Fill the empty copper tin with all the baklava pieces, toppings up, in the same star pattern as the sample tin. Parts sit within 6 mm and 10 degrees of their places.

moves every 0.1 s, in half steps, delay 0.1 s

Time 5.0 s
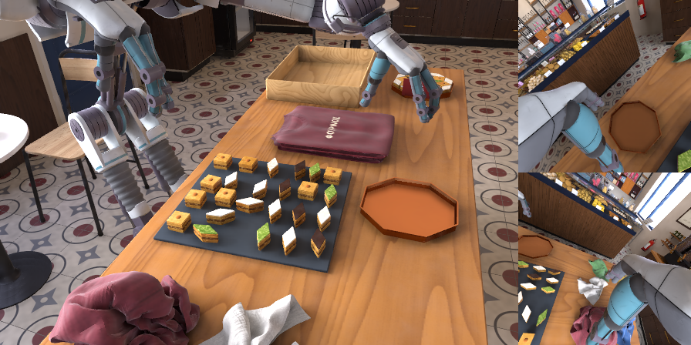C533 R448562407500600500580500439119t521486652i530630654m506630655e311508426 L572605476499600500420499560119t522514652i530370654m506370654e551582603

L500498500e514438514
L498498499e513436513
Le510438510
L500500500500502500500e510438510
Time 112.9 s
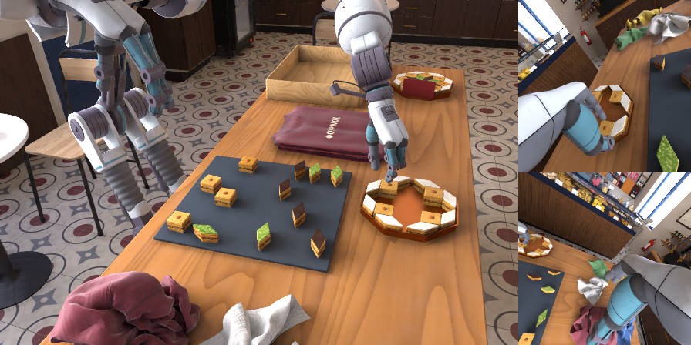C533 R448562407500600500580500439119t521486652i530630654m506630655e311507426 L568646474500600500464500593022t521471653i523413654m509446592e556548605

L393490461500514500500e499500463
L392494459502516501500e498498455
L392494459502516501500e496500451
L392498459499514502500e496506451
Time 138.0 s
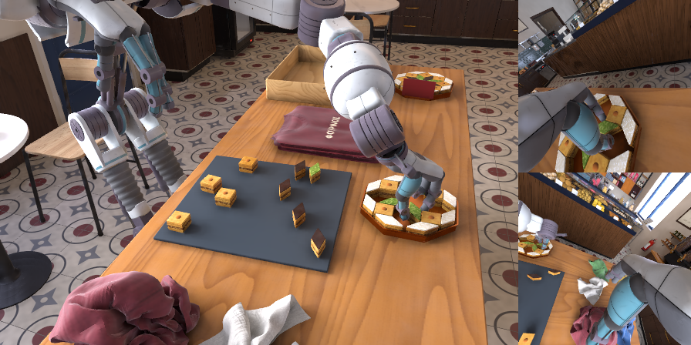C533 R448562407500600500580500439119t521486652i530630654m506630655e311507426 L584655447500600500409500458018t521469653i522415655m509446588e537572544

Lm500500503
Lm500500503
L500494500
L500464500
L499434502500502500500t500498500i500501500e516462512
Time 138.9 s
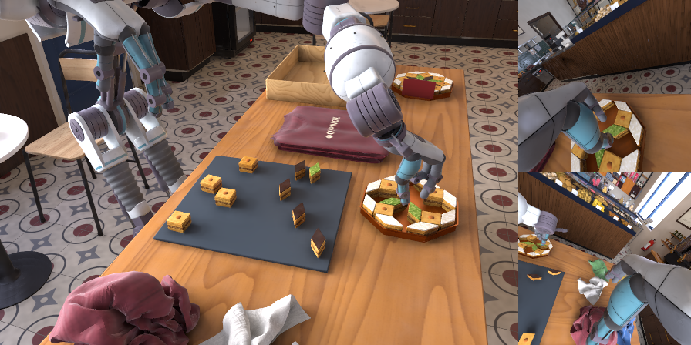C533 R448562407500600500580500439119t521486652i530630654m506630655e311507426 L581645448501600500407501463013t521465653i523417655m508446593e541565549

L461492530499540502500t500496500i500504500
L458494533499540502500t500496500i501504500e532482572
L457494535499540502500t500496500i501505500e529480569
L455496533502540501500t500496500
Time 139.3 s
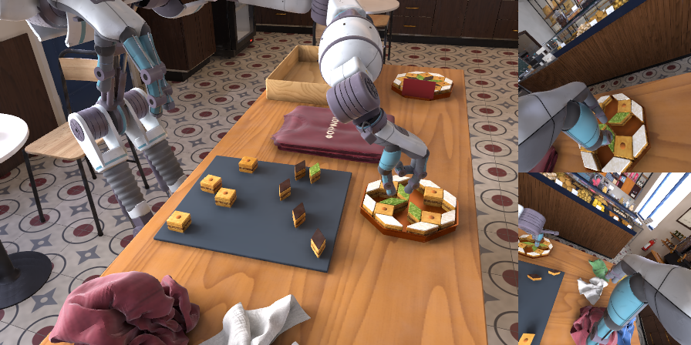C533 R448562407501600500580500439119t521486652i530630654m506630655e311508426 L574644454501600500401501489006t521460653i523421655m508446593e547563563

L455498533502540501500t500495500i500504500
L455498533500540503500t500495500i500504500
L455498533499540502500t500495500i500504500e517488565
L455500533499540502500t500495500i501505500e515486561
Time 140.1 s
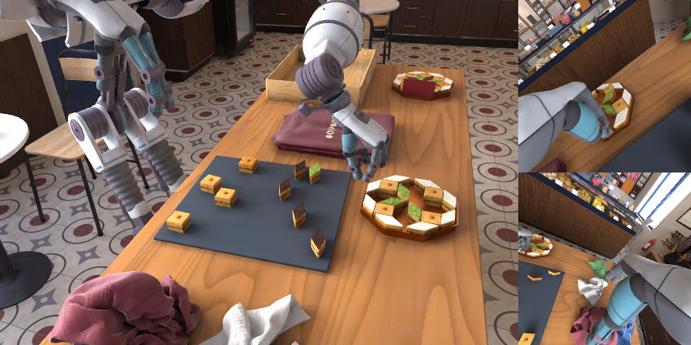C533 R448562407501600500580500439119t521486652i530630654m506630655e311508426 L555643468501600500411501545000t522450654i525431655m508446593e554557588

L455502533500540503500t500492498i501506498m500500497e506490556
L455500533500540503500t500495499i501503499m500501496e504486552
L455500533500540500500t500495499i500504499e503488551
L457500535500540500500i500504499m500500496e501490550
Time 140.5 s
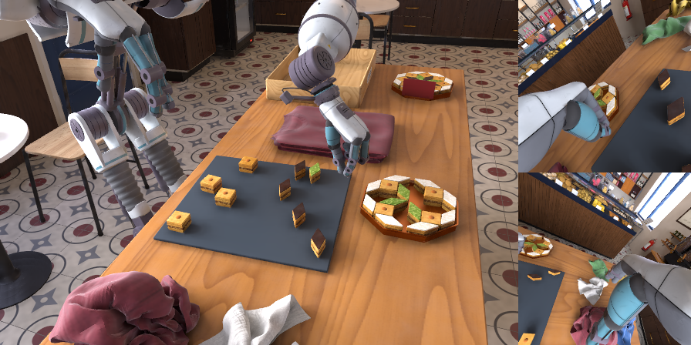C533 R448562407501600500580500439119t521486652i530630654m506630655e311508426 L545643475501600501427500568000t521448654i525432655m508446590e556555599

L458502533502540501500t500496499e501490547
L458504533500540503500t501497499i501503499e499492543
L455506533500540503500e499492540
L457506535500540503500t500497498m500500501e498486537
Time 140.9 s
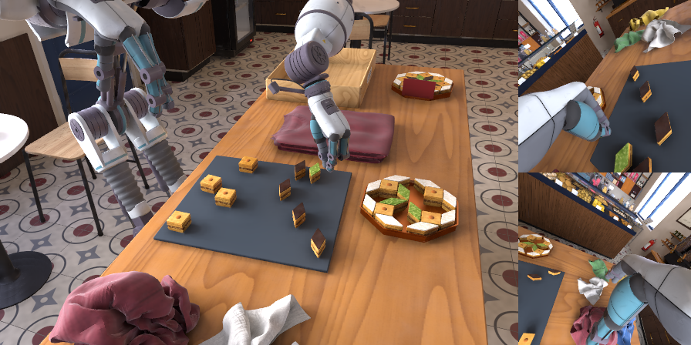C533 R448562407500600500580500439119t521486652i530630654m506630655e311508426 L536644481501600501449500586000t521448654i525432655m508446587e556554608

L459508532502540501500i500504499
L465506528502538501500i500504499m500499500
L470508522502532501500m500499499
L480506515500524503500i501503499
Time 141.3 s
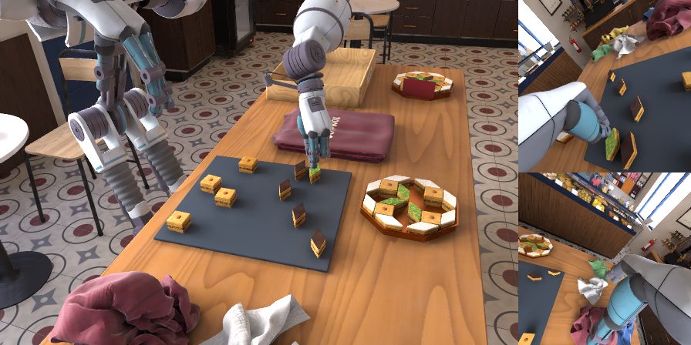C533 R448562407500600500580500439119t521486652i530630654m506630655e311508426 L528645488501600501475500597000t521449653i525433655m508446587e555551615

L491506508500514503500m500500499
L496502505
L499500502500502500500
hold
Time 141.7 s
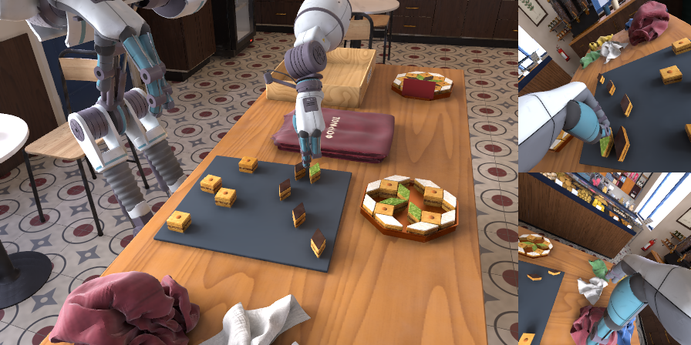C533 R448562407500600500580500439119t521486652i530630654m506630655e311508426 L525646490500600500486500599000t521449653i525433655m508445586e555550617

hold
Lt500497499
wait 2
L500514497
L502526494e502510488
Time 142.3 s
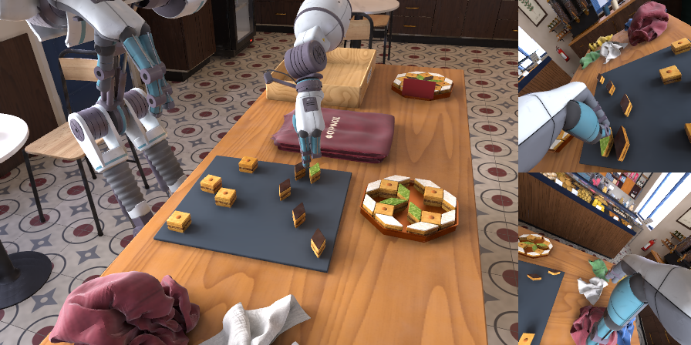C533 R448562407500600500580500439119t521486652i530630654m506630655e311508426 L525646490500600500487500599000t521449653i525433655m508445586e555549617

L501530496
L502522497500502500500i500502499
L500514500
L502508501
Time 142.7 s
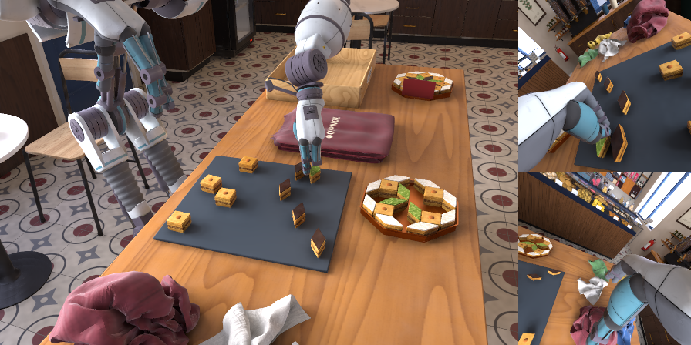C533 R448562407500600500580500439119t521486652i530630654m506630655e311508426 L525651489500600500487500599000t521449653i525433655m508445586e555552615

L504506501
L509508502
L512508502
L512508502500498500500
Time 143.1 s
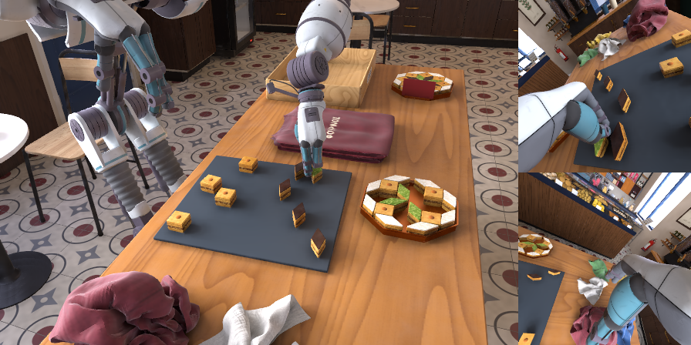C533 R448562407500600500580500439119t521486652i530630654m506630655e311508426 L526652489500600500487500599000t521449653i525432655m508445586e555553615

L513508500
L512508502
L512508502
L512508502
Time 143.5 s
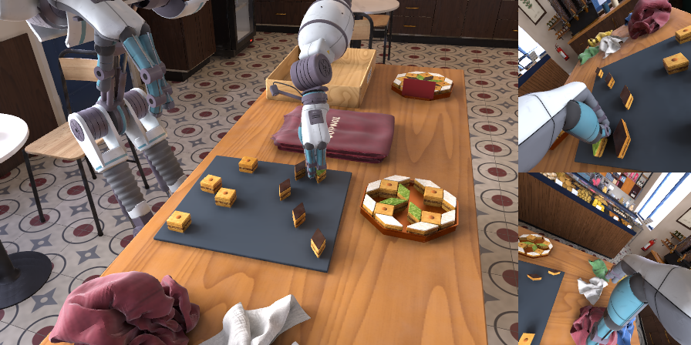C533 R448562407500600500580500439119t521486652i530630654m506630655e311508426 L528654490500600500487500599000t521449653i525432655m508445586e555553615

hold
hold
L498498499
L498492499
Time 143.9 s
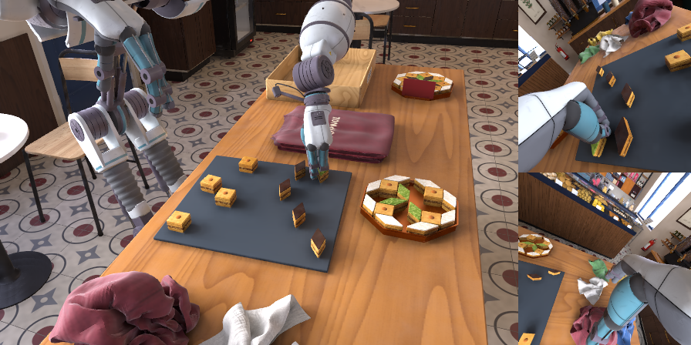C533 R448562407500600500580500439119t521486652i530630654m506630655e311508426 L530655490500600500486500599000t521449653i525432655m508445586e555554616

L498480499
L500468500
L500460500e499472504
L499462502e499470504
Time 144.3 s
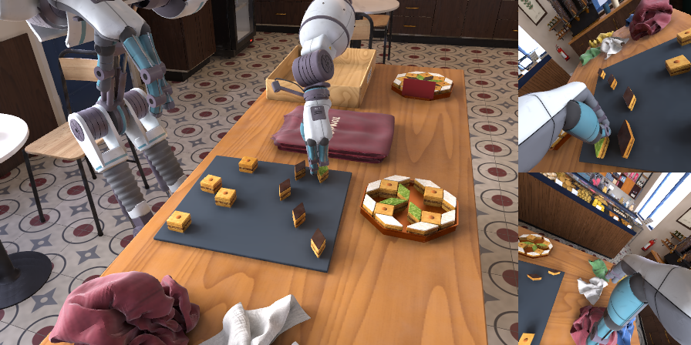C533 R448562407500600500580500439119t521486652i530630654m506630655e311508426 L530650490500600500487500599000t521449653i525432655m508445586e555552616

L500472500
hold
L500498500
hold
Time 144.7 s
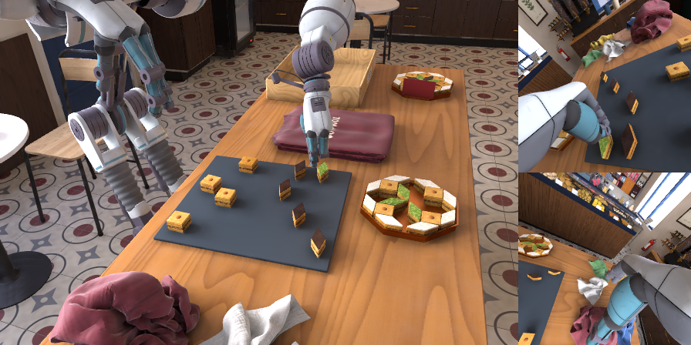C533 R448562407500600500580500439119t521486652i530630654m506630655e311507426 L530646490500600500486500599000t521449653i525432655m508445586e555548617

L500498500
hold
hold
Lt500498499
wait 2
L503498500500490500500t500500499i501500500
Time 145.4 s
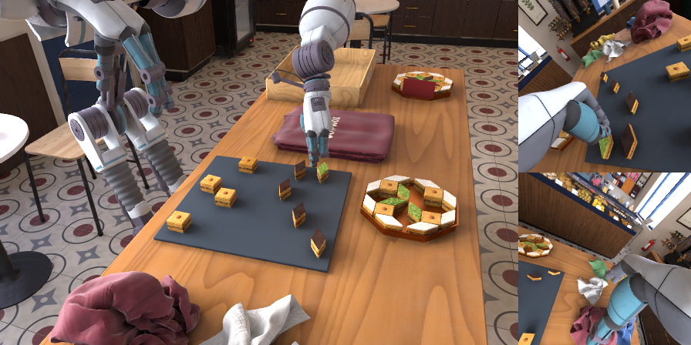C533 R448562407500600500580500439119t521486652i530630654m506630655e311507426 L530645490500600500486500599000t521449653i525432655m508445586e555547617

L503498500500480500500t500509500i499491501m500500503
L503498502499472502500t500519501i498482501m500500506
L503500502499466502500t500521501i497481500m500500507e500522500
L506498502500462500500t500515500m500500503
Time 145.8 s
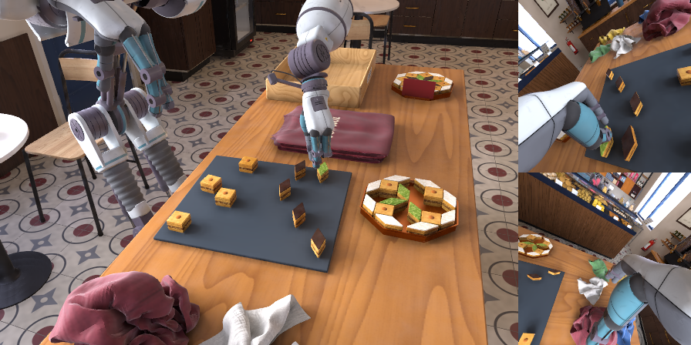C533 R448562407500600500580500439119t521486652i530630654m506630655e311507426 L530645490499600500472500596008t521461653i524421656m508446590e555550618

L506498502498462499500m500500502
L507496501498462499500
L506500502498462499500
L506502502500462500500e500514474
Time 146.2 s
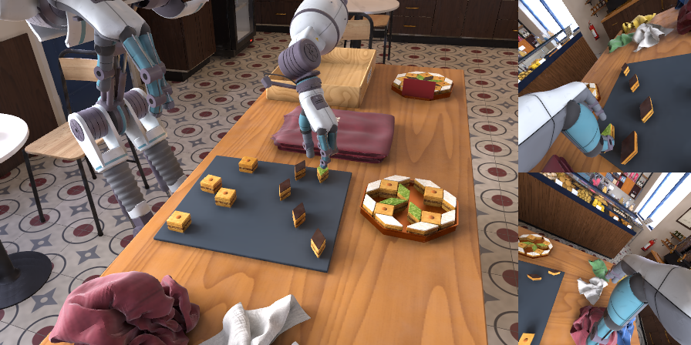C533 R448562407500600500580500439119t521486652i530630654m506630655e311508426 L531645491499600500447500585022t521472653i522412655m508446593e555555617

L506502502500462500500
L507500501501462498500t500499500
L506502502501462498500
L504502501500462500500e501512467
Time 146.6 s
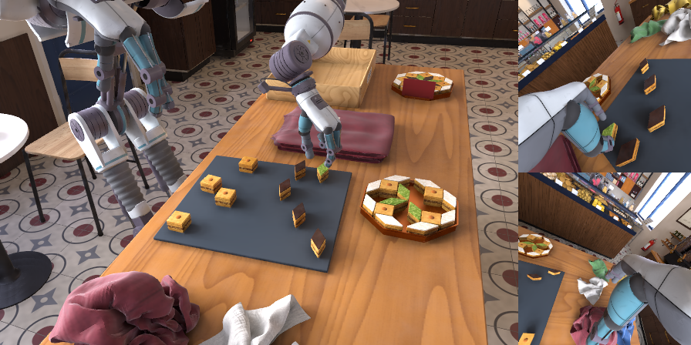C533 R448562407500600500580500439119t521486652i530630654m506630655e311507426 L533645491500600500427500568022t521472653i522412655m508446593e555558613

L505502504500462500500
L506502502501464498500
L506502502501464498500
L506502502500462500500e499510463
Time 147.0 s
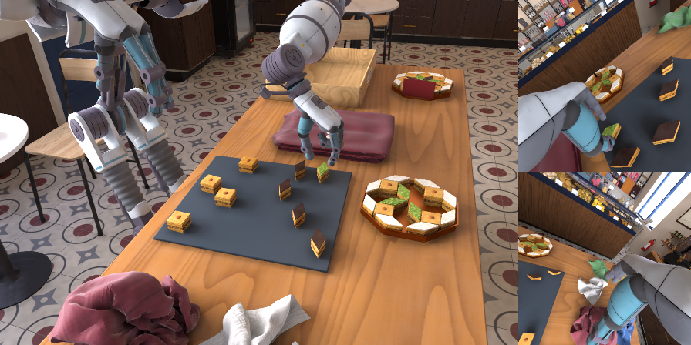C533 R448562407500600500580500439119t521486652i530630654m506630655e311508426 L534646492500600500411500546022t521471653i522412655m508446593e555561607

L504502501500462500500
L506502502500462500500
L504504501501462498500
L504504501501462498500e496514461
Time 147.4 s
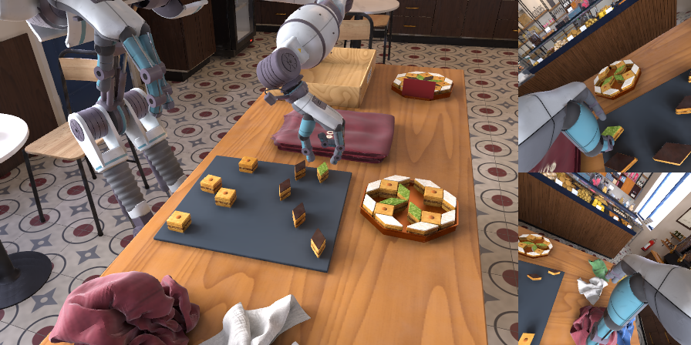C533 R448562407500600500580500439119t521486652i530630654m506630655e311508426 L535646492500600499402500521022t521471653i522412655m508446593e555564601

L503506502502464501500
L502504501502470501500
L502504501502478501500
L501500498501486498500
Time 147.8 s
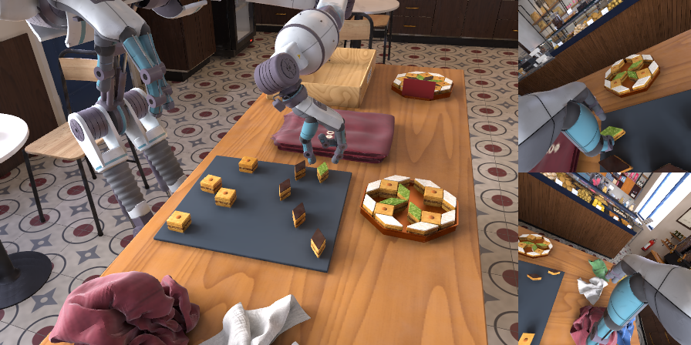C533 R448562407500600500580500439119t521486652i530630654m506630655e311507426 L536647492499600499400499497022t521471653i522412655m508445593e554568594

hold
hold
L500500500500500500500
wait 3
L499516502500498500500
L498530503e497512495
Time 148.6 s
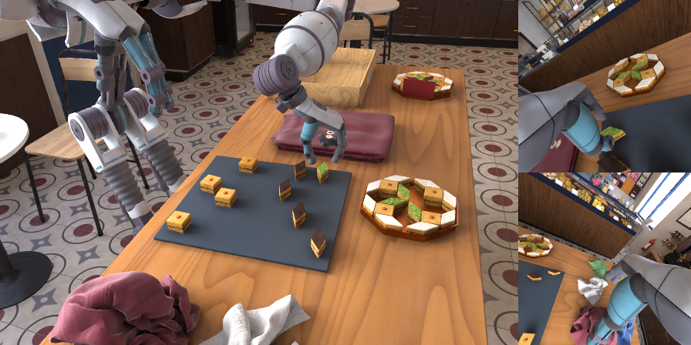C533 R448562407500600500580500439119t521486652i530630654m506630655e311508426 L536647492500600500400500493022t521471653i522412655m508445593e554569592

L496540502e497514495
L498532499i500502500
L500526500t500496500i500505500
L500516500
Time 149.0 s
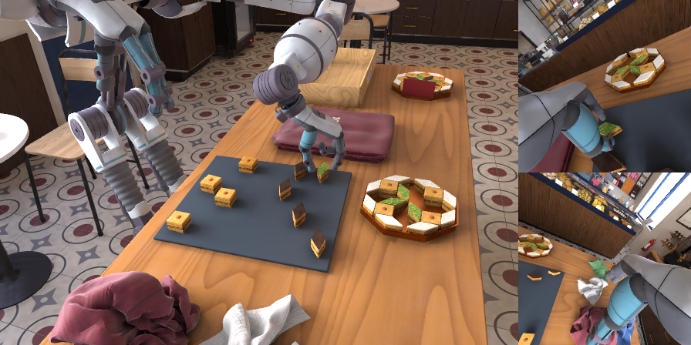C533 R448562407500600500580500439119t521486652i530630654m506630655e311507426 L536653493500600500400500492022t521471653i522412655m508446593e553572591

Li500505500
Lt500497500i501505500
Li501505500
L500498500t500497500i501505500
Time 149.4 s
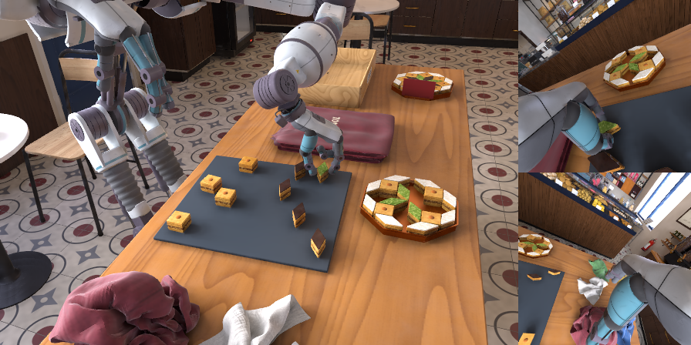C533 R448562407500600500580500439119t521486652i530630654m506630655e311507426 L536655493500600500400500492015t521467653i523418655m508446593e553573591

L500486500t500501500i500501499
L500470500t500497499i500504498m500500498
L502452501t501495499i501506498m500501496e506474502
L503444500e507468503
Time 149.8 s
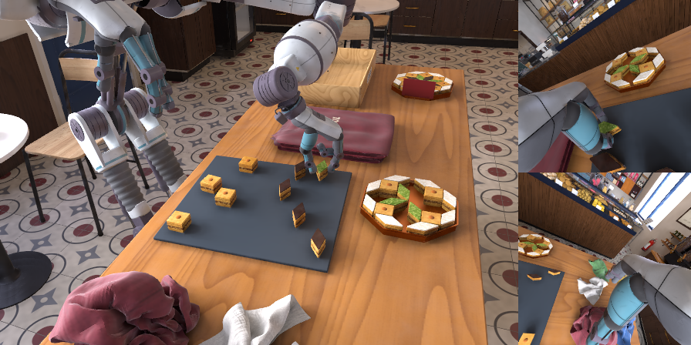C533 R448562407500600500580500439119t521486652i530630654m506630655e311507426 L536654493500600500400500492014t521467653i523420655m508445593e553572592

L515456491500508500500m500500496e505470507
L528476481500518500500i500505499m500500496e504476511
L542488473502528501500m500500496e505476517
L552492467502534501500m500500496e505478522
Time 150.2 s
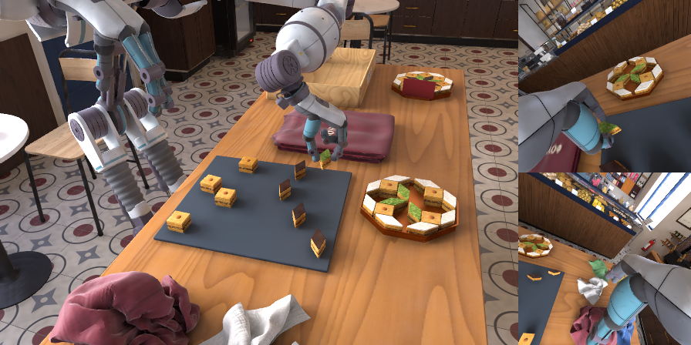C533 R448562407501600500580500439119t521486652i530630654m506630655e311507426 L538644491500600500400500497012t522466653i524422655m508446588e554566593

L560490463500538500500e504476524
L562496460498538499500m500500496e504480521
L564498459498538499500
L564500459498538499500
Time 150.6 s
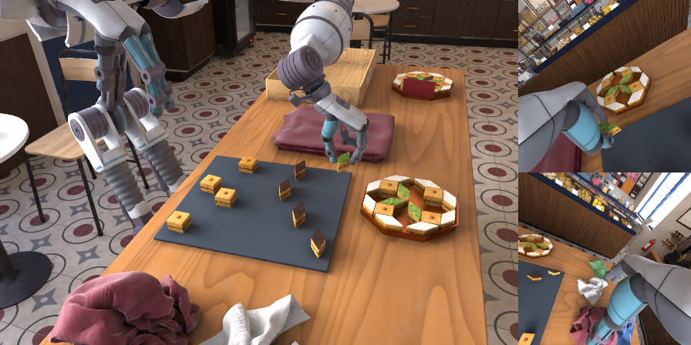C533 R448562407500600500580500439119t521486652i530630654m506630655e311508426 L548643485500600501402499519012t522467653i523422655m509446584e555561597

L565500460498540499500m500499499
L565500460497540500500e501490511
L565500460499538502500e502486501
L564500459499538502500e501490496
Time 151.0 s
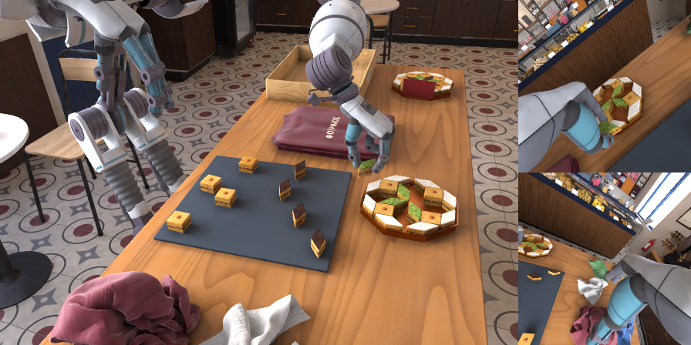C533 R448562407500600500580500439119t521486652i530630654m506630655e311508426 L563643476500600501412499548013t522467653i523422655m509445581e555560599

L562504458498538499500e499496492
L564504459498538499500e498498486
L564506459499538502500e499498479
L562510460499538502500e498502473
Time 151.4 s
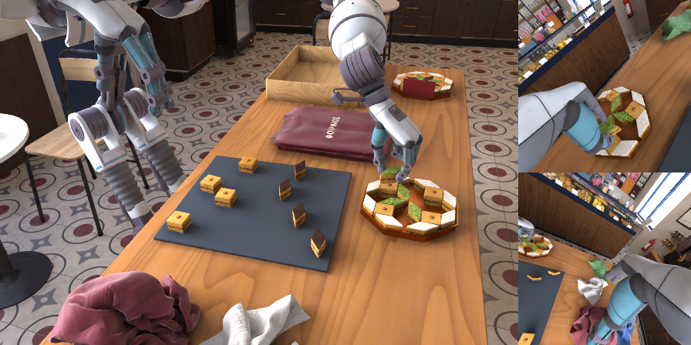C533 R448562407500600500580500439119t521486652i530630654m506630655e311507426 L576643467500600501428499569013t522466653i523422655m509445581e555557596

L560510461499540502500
L554510464498538499500
L541514474497530500500
L528512481497522500500
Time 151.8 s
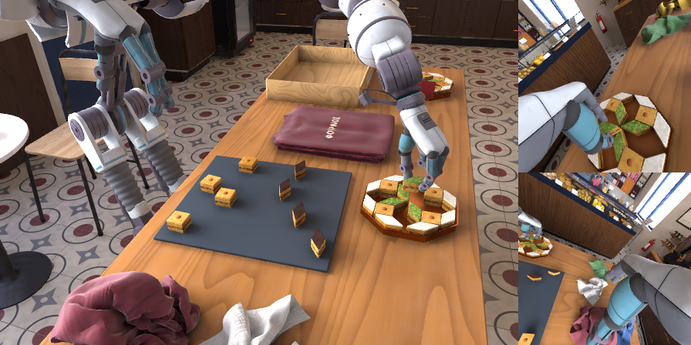C533 R448562407500600500580500439119t521486652i530630654m506630655e311508426 L587644460499600501446499584013t522466653i523422655m509445581e555558589

L516506490500514500500
L507504495500508500500
hold
L502500501498500499500
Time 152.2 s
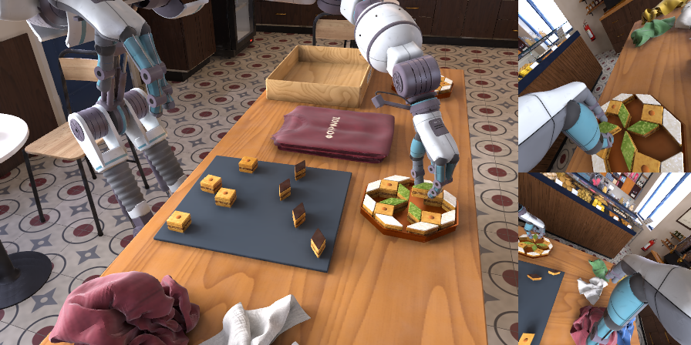C533 R448562407500600500580500439119t521486652i530630654m506630655e311508426 L592646457499600501460499591013t522466653i523422655m509445581e554561586

hold
L500500500
hold
hold
L500502497
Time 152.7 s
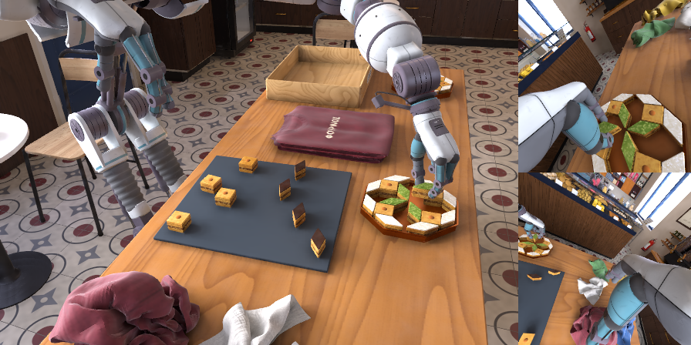C533 R448562407500600500580500439119t521486652i530630654m506630655e311508426 L592646457500600500460500591013t522466653i523422655m509445581e554561586

L501506496
L500516497
L500526500
L500534500e496512492
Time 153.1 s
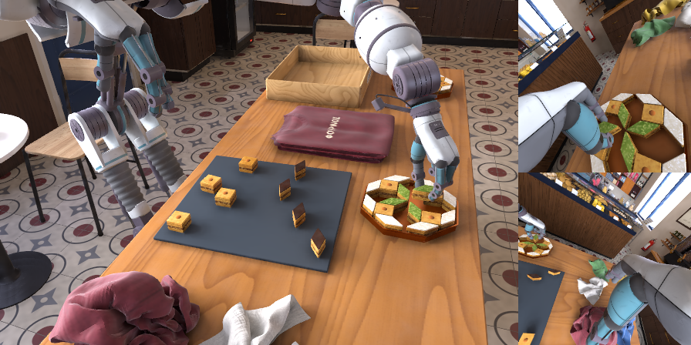C533 R448562407500600500580500439119t521486652i530630654m506630655e311508426 L592648456500600500460500591013t522466653i523422655m509445581e554562585

L500534500t500496499i500503499e496512492
L500526500t500499500i500501500e498510493
L499522502t500501500i500499500
L498510499
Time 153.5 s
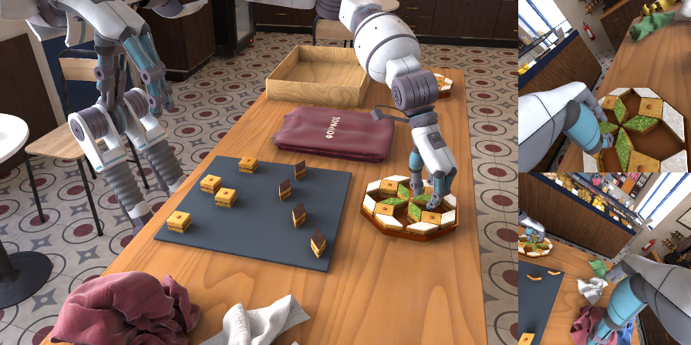C533 R448563407500600500580500439119t521486652i530630654m506630655e311507426 L592654456500600500459500591013t521467653i523421655m509445581e553565584

Lt500501500i500499500
Lt500501500i500499500
Lt500503500i499497500
hold
Lt500502500i499496500m500500503
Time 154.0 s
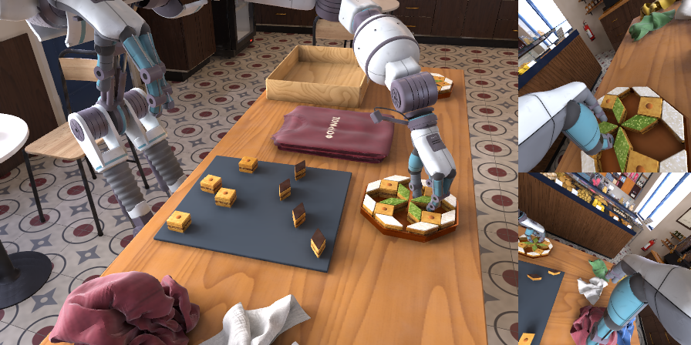C533 R448562407500600500580500439119t521486652i530630654m506630655e311508426 L592655456500600500459500591016t521469653i523419655m509445581e553566584

L500496500t500499500m500502505
L500488500i500498500m500503506
L500470500m500502505
L497456500t500501500i500498500m500501504
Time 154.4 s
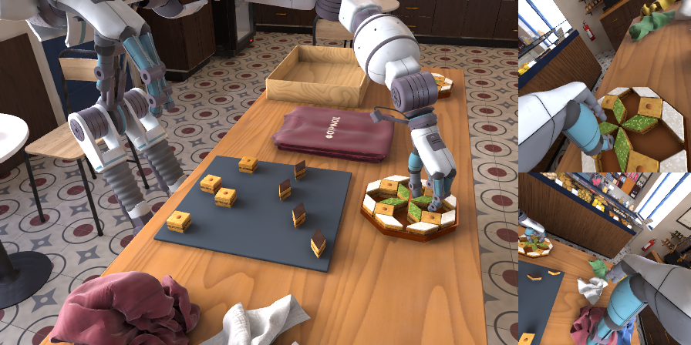C533 R448562407500600500580500439119t521486652i530630654m506630655e311508426 L592655456500600500459500591019t521470653i522415655m509446584e553565584

L478458498500496500500m500500503
L454470497500492500500m500500503e505470507
L428480494500488500500t500501500m500499502
L413480490500484500500m500499502
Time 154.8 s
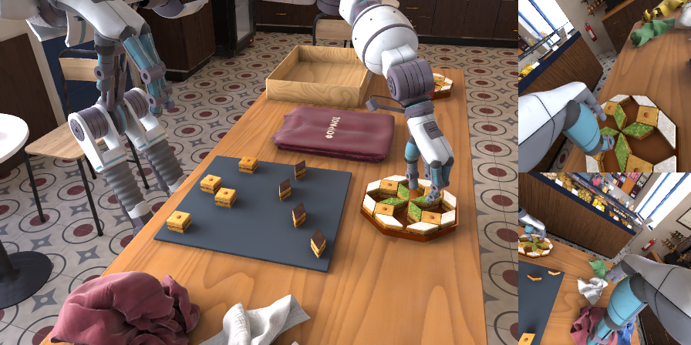C533 R448562407500600500580500439119t521486652i530630654m506630655e311508426 L588647456500600500457500590019t521470653i523413655m509448590e554561586

L396488489500482500500
L390490487500480500500m500499502e499494489
L389492488500480500500m500499502e497496482
L389494488500482500500m500499501e496500476
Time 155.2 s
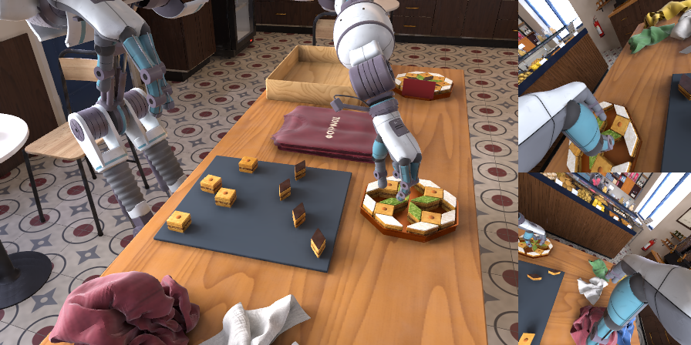C533 R448562407500600500580500439119t521486652i530630654m506630655e311508426 L568644454500600500446500584020t521471653i523413655m509447592e554558586

L389498488499482502500e494508469
L389500488500482503500e493510461
L389496488502482501500e489510453
L389500488502482501500e486514448
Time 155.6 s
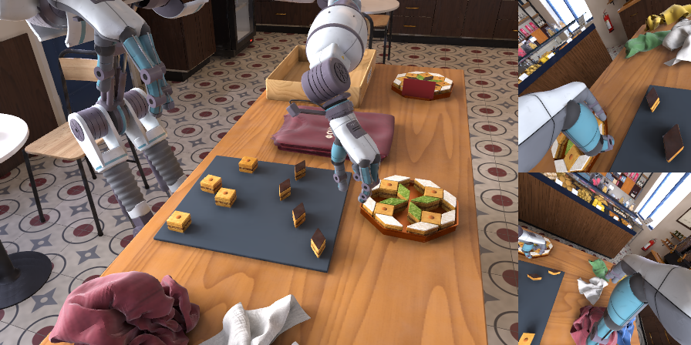C533 R448562407500600500580500439119t521486652i530630654m506630655e311508426 L545644451500600499436500577021t521471653i523413655m509446593e553559581

L393506489500482500500e483516445
L405512491500482500500e481520444
L427514492500486500500e483518453
L451512494502490501500
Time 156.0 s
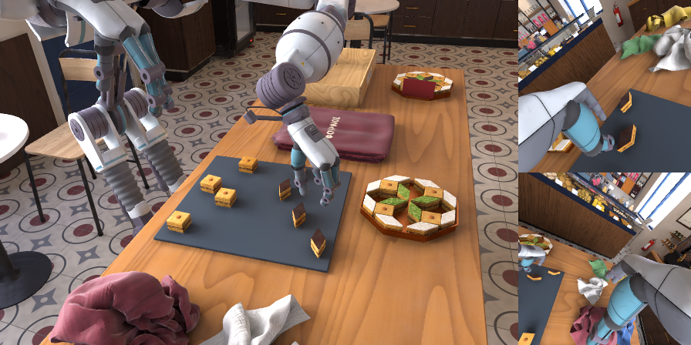C533 R448562407500600500580500439119t521486652i530630654m506630655e311507426 L524645449500600499426500568021t521471653i523413655m509446593e550563570

L471510497502494501500
L486506499
hold
hold
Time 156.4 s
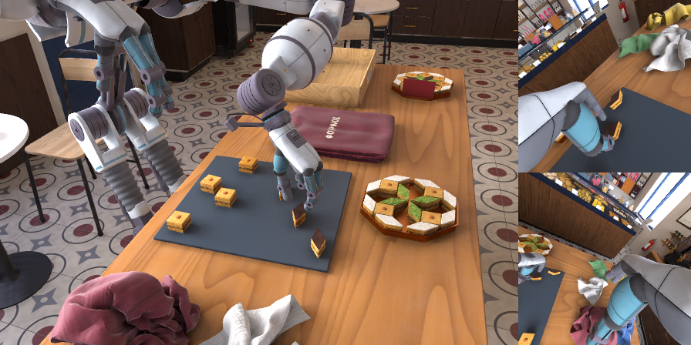C533 R448562407500600500580500439119t521486652i530630654m506630655e311507426 L517647448499600500423500564021t521471653i523413655m509446593e548565565

L500500500
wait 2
L503514500
L503530500500498497500
L503540500
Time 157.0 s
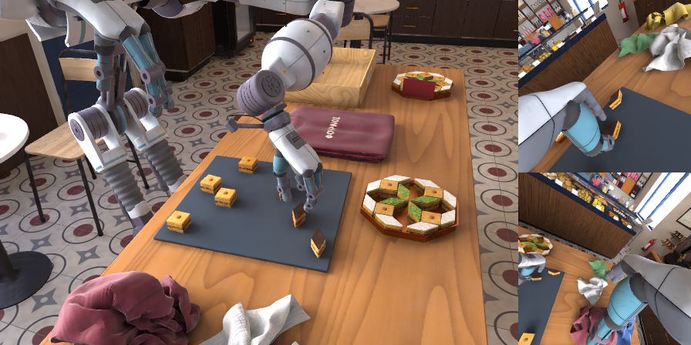C533 R448562407500600500580500439119t521486652i530630654m506630655e311507426 L517648448500600500423500564021t521471653i523413655m509446593e548566565

L500536500t500499500i500503500e497516495
L500524500t500496500i500506500
L500514500
Lt500496500i501506500
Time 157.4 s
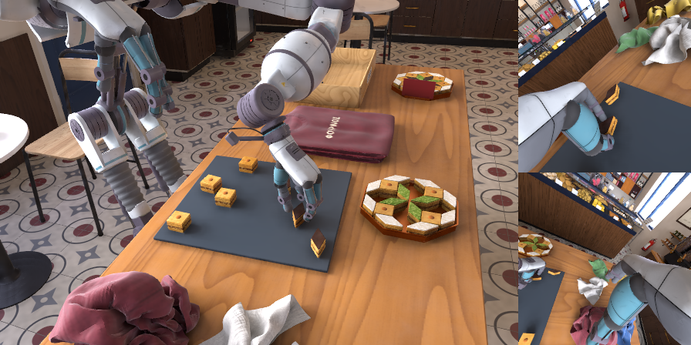C533 R448562407500600500580500439119t521486652i530630654m506630655e311508426 L517655448501600500422500563017t521469653i523417655m509446593e547569564

Lt500497500i501506500
Lt500497500i501506500
L500498500t500499500i500502499
L500486500t500495499i500505498m500500497
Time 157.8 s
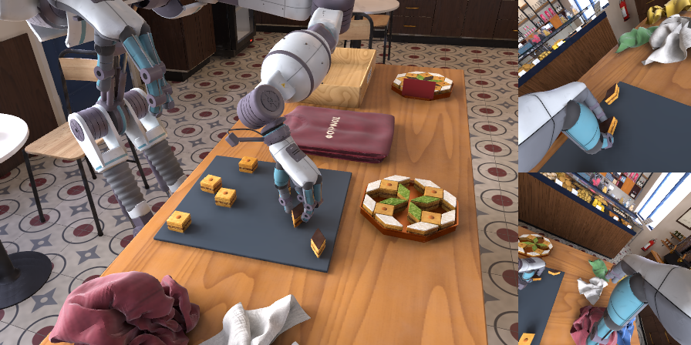C533 R448562407500600500580500439119t521486652i530630654m506630655e311508426 L517655448501600500422501563013t521467653i523421656m509446593e547570564

L500470500m500501496
L500452500t501493499i501506499
L504446501500502500500m500500496e508466506
L522456505500506500500m500500496e511466519
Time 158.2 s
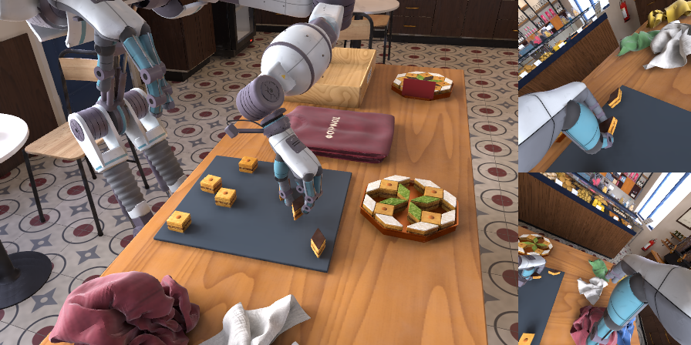C533 R448562407500600500580500439119t521486652i530630654m506630655e311508426 L517648448501600500423501563011t521466653i523421655m509447589e547567564

L547474509502508501500m500500496e514472534
L570488515502512501500m500500496e518480551
L590492518500516500500e521482560
L601494522500518500500m500499497e520484567
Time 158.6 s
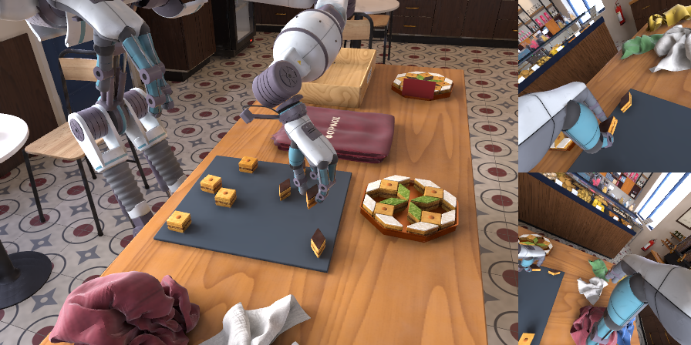C533 R448563407500600500580500439119t521486652i530630654m506630655e311507426 L527643450500600500427500568011t521466653i523421655m509446584e550561570

L605494523500518500500e516484564
L605498523500518500500e512486558
L605502523500518500500e510488552
L606504521500518500500e509490546
